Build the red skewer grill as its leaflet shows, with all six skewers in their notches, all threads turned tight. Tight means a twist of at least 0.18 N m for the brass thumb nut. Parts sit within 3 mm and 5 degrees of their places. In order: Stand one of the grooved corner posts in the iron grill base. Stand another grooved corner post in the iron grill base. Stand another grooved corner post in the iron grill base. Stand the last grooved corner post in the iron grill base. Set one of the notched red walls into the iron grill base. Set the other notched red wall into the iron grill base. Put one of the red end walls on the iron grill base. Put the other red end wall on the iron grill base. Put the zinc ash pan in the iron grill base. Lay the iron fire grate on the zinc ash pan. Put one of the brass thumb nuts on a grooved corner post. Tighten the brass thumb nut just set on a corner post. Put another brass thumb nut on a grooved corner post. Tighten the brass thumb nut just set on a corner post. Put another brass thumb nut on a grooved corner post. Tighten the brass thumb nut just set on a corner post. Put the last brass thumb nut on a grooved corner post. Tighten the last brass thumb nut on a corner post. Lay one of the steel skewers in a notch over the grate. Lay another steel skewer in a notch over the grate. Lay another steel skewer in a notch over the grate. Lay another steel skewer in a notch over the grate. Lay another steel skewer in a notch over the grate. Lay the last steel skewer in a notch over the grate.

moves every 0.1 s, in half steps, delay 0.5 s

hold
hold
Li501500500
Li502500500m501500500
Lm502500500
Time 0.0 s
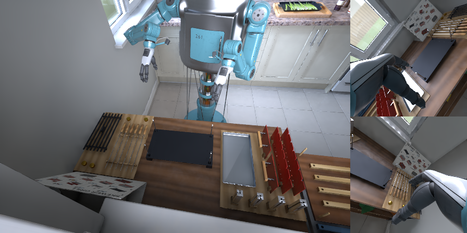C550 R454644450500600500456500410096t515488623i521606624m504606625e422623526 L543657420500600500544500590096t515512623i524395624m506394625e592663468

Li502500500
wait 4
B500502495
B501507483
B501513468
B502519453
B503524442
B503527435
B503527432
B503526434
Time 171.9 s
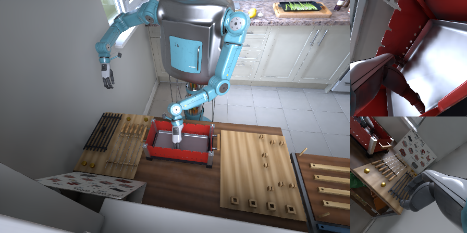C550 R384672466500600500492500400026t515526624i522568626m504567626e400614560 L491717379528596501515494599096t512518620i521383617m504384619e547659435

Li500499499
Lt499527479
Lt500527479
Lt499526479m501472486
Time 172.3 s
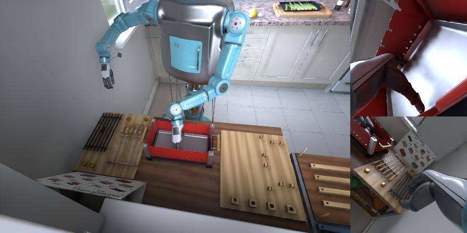C550 R384672466500600500492500400026t515526624i522568626m504567626e400614560 L491718379528596501515495599096t511518619i521382618m504383619e547659435

Lt500527479
Lt500526480
Lt500528479i500500501
Lt502527480
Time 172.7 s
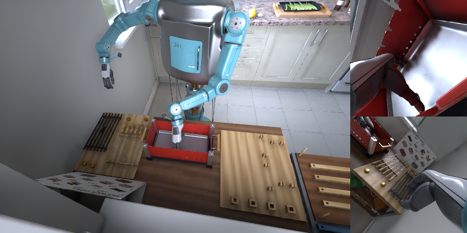C550 R384672466500600500492500400026t515526624i522568626m504567626e400614560 L491717379528596501515495599096t511518620i521383617m504383619e547659435

Lt500526480
hold
Li500500499m501473484
Lt502528479
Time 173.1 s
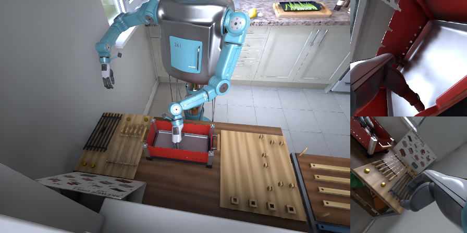C550 R384672466500600500492500400026t515526624i522568626m504567626e400614560 L491717379528596501515495599096t511518619i521383617m504383620e547659435

Lt500526480
L502502500t500526480
Lt499525479
L500502500t499525480
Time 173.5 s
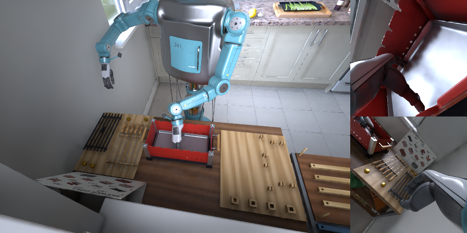C550 R384672466500600500492500400026t515526624i522568626m504567626e400614560 L491717379528596501515495599096t511519619i521383618m504383620e547659435

Lm501472484
hold
hold
Lt500526480
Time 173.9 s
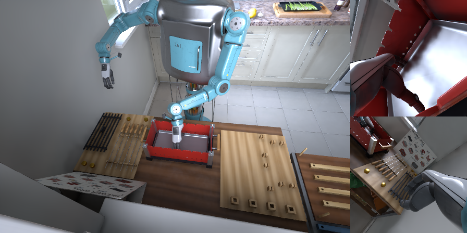C550 R384672466500600500492500400026t515526624i522568626m504567626e400614560 L491717379528596500516495599096t511519619i521383617m505384620e547659435

Lt501526481i500500501m500471485
Lt500526481
Lt503527480m500471484
Lt502527480
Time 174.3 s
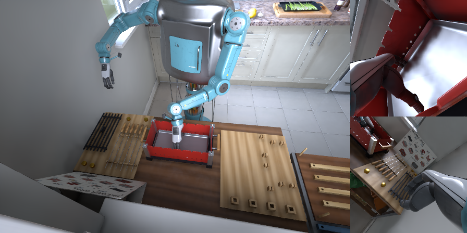C550 R384672466500600500492500400026t515526624i522568626m504567626e400614560 L491717379528596501515495599096t510519618i521383617m505384619e547659435

Lt502526480
Lt506527480
Lt504526480
Lt499526481m500471484
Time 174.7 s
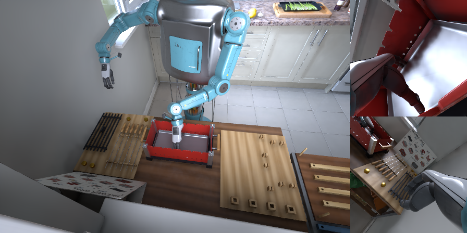C550 R384672466500600500492500400026t515526624i522568626m504567626e400614560 L491717379528596501515495599096t511519619i521384618m504384619e547659435

Lt498526481
Lt498526480i500500499
Lt498526479
Lt499526479
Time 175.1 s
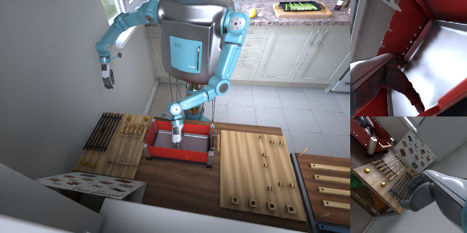C550 R384672466500600500492500400026t515526624i522568626m504567626e400614560 L491717379528596501516495599096t511519618i521383618m504384619e547659435

Lt498525480
Lt502527480
Lt500526480
Lt499526479m501470484
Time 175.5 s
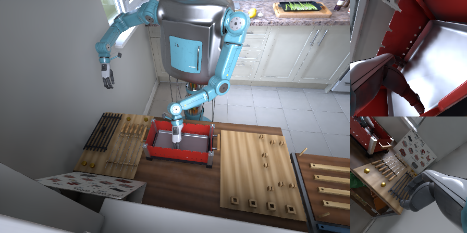C550 R384672466500600500492500400026t515526624i522568626m504567626e400614560 L491717379528596501515495599096t510519619i521384618m504384619e547659435

hold
Lt498525480
hold
hold
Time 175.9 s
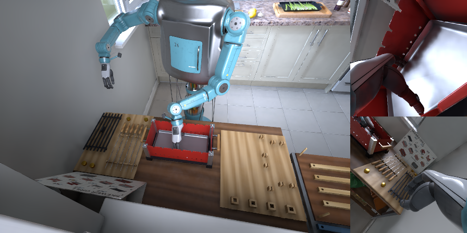C550 R384672466500600500492500400026t515526624i522568626m504567626e400614560 L491717379528596501515495599096t509519619i521384618m504384619e547659435

hold
hold
hold
hold
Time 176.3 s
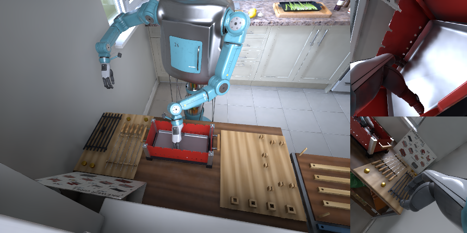C550 R384672466500600500492500400026t515526624i522568626m504567626e400614560 L491717379528596501515495599096t509519619i521384618m504383620e547659435

Lm502470483
hold
hold
hold
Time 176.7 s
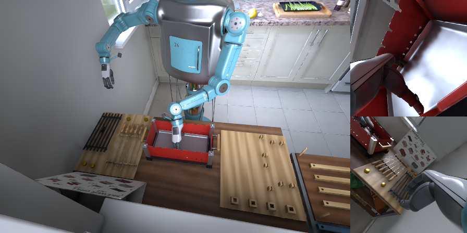C550 R384672466500600500492500400026t515526624i522568626m504567626e400614560 L491717379528596501515495599096t509519619i521384618m504383620e547659435

hold
hold
hold
hold
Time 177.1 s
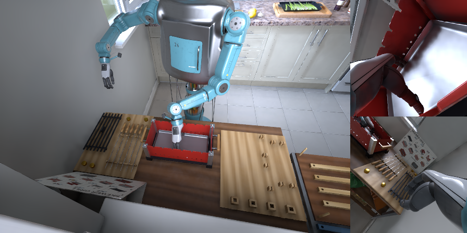C550 R384672466500600500492500400026t515526624i522568626m504567626e400614560 L491717379528596501515495599096t509519619i521384618m504383620e547659435

hold
hold
hold
hold
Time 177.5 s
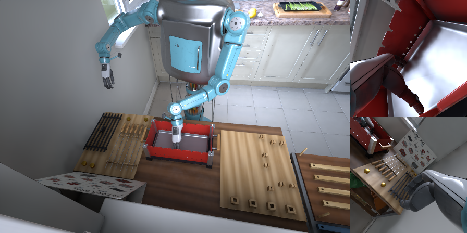C550 R384672466500600500492500400026t515526624i522568626m504567626e400614560 L491717379528596501515495599096t509519619i521384618m504383620e547659435

L502502498m501471482
L502500498
hold
Lt499525480
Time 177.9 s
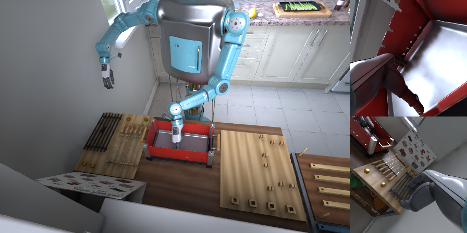C550 R384672466500600500492500400026t515526624i522568626m504567626e400614560 L491717379528596501515495599096t509519619i521384618m504383620e547659435

hold
hold
Lt503517486
Lt501518486m501479487
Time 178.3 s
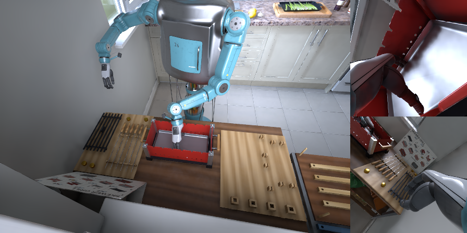C550 R384672466500600500492500400026t515526624i522568626m504567626e400614560 L491717379529596501515495599096t509519619i521384618m504383619e547659435

Lt505517486m500479488
Lt500517484m500481488
Lt503518484m500482489
L498498496t501518485m500483490
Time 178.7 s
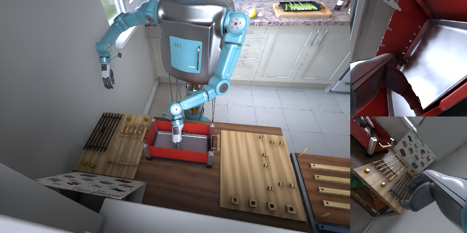C550 R384672466500600500492500400026t515526624i522568626m504567626e400614560 L492717380529596502515494599096t509527613i521384618m504376617e547659435

Lm500484491
Lt506497504i500501501m500506502
Lt506495504i500503502m500508502
Lt505491506i500507505m500509504
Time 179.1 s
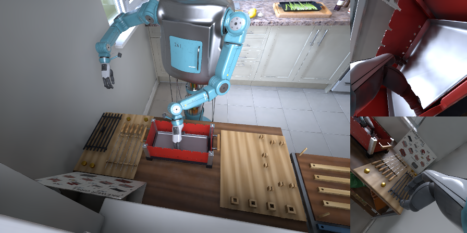C550 R384672467500600500492500400026t515526624i522568626m504567626e400614560 L492717380529596501516494599096t509527614i521384618m505376617e547659435

Lt502486507i500511506m500510505
Lt502486507i500508505m499509506
Lt504488506
Lt504490504m500503502
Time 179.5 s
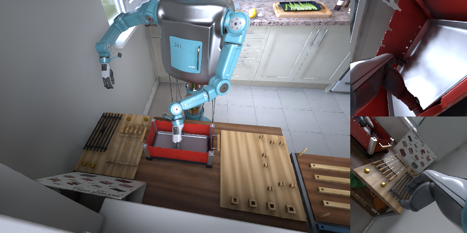C550 R384672466500600500492500400026t515526624i522568626m504567626e400614560 L492717379529596500516495599096t509528614i521384618m505379618e548659435

Lt504491504
Lt505490504
L500502500t505489504
L498498498494500501500t506488504i501498499
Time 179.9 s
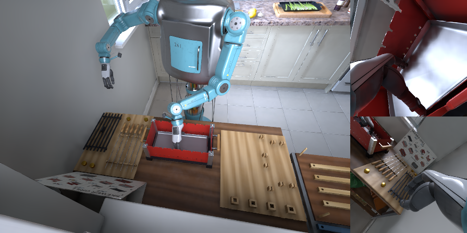C550 R384672466500600500492500400026t515526624i522568626m504567626e400614560 L491716379529596502516493598096t512521619i521393624m504390624e547659435

L498492496490500501500t506487505
L496490496490498501500t506486505
L494494495492498503500t506485505i500497499
L492504499494500501500t505486504
